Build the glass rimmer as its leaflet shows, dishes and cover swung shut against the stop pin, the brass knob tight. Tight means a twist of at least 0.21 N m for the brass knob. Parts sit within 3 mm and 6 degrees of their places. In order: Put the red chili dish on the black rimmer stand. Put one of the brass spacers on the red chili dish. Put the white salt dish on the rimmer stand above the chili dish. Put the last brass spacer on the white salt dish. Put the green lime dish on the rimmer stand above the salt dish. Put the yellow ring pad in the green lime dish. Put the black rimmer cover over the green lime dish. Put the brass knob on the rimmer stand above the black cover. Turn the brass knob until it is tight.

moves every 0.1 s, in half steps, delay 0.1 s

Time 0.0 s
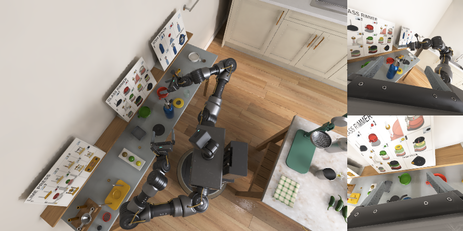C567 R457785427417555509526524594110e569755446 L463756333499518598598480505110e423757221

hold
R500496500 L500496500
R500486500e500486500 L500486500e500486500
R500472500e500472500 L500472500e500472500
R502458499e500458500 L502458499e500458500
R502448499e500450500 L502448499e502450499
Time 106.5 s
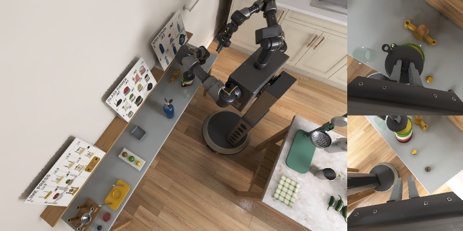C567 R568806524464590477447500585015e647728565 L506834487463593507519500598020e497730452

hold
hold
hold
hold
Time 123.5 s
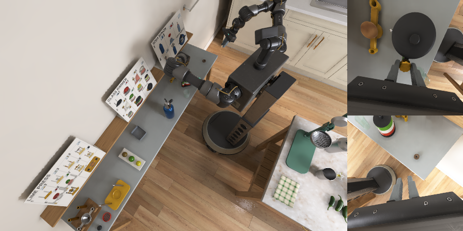C567 R581806539460591486465500594015e667731564 L493840478500600500579500439029e478733431

L504500500500636500500
L503500501500626500514
L503500501500584500512
L503500501502538499500
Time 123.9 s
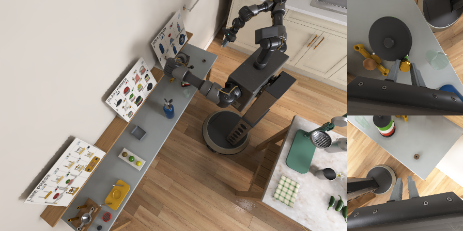C567 R581806539460591486465500594015e667731564 L493840478500600500502500400029e479732431

hold
L499500498500492500500
L499500498500450500500
L500500500500404500500
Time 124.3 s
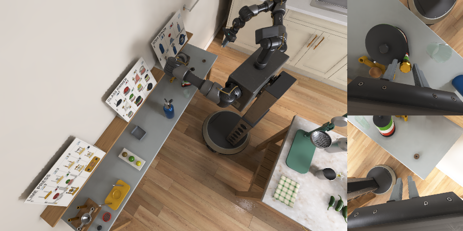C567 R581806539460591486465500594015e667731564 L493840478500600501487501401041e479732431

L500500500500372500500
L500500500499364498500
L498500501499364498500
L498500501500364500500
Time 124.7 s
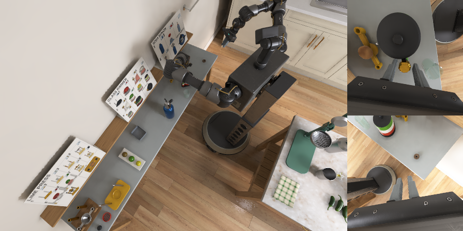C567 R581806539460591486465500594015e667731564 L494840478500600501556501417041e477737429

L498500501498366501500
L500500500498366501500e494520494
L500500500499366498500
L498500501500364500500
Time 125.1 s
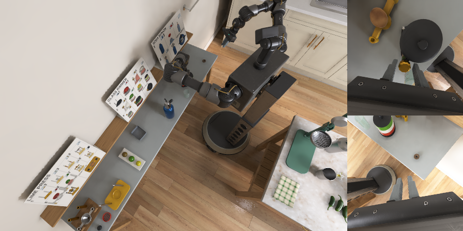C567 R581806539460591486465500594015e667731564 L493840478500600500600500492041e475742428

L498500501500366500500
Re500498500 L499500498500366500500e500506500
L499500498500366500500
Re500500500 L500500500499366498500e502494503
